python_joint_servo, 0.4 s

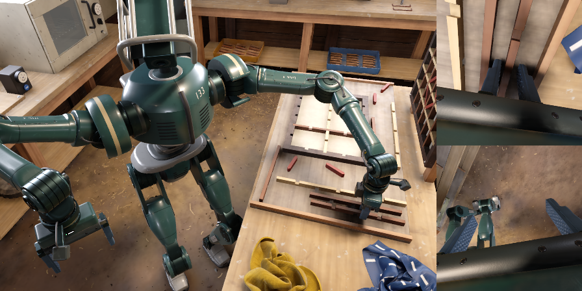R joints -8 118 17 110 -61 87 -155, 370 -388 1071, 0 0 -100, 0 -100 0, 110. L joints 92 48 -112 66 -80 71 55, 549 389 835, 0 0 -100, 63 -78 0, 26. Torso joints 363. Base. Camera 871 -310 1715, -65 37 -67, 53 85 -5
right.servo_j([-0.146, 2.065, 0.291, 1.914, -1.071, 1.517, -2.701])
right.gripper.move(0.110)
left.servo_j([1.601, 0.845, -1.962, 1.159, -1.400, 1.243, 0.963])
left.gripper.move(0.026)
torso.move(0.363)
base.move(0.000, 0.000, 0.000)

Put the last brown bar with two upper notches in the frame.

left.servo_j([1.583, 0.840, -1.962, 1.151, -1.403, 1.224, 0.961])
